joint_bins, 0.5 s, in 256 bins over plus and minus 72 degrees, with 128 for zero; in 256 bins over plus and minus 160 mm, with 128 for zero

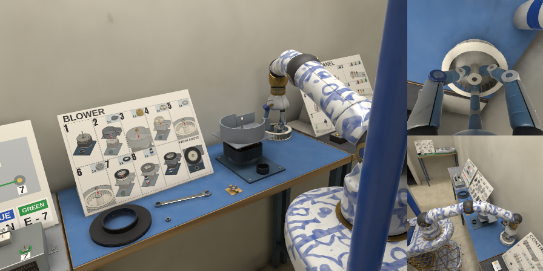R joints 1 67 -31 44 30 75 -23, 684 -132 853, 0 1 -100, 100 -1 0, 19, tips 0 -18 146, 15 8 145, -15 9 146. Torso joints 494. Base. Camera -359 518 1351, 88 -28 -39, -33 -94 -7

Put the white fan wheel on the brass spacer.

127 119 127 125 125 140 131 7 128 128 128 128 128 128 128 128 128 128 128 128 128
